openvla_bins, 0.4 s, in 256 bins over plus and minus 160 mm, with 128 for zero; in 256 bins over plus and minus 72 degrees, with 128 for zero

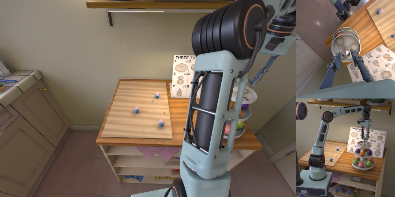R 425 -81 528, 0 74 67, -91 -28 31, 40. Base. Camera 619, 0 -74 -67

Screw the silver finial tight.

127 127 127 128 72 78 73 128 128 128
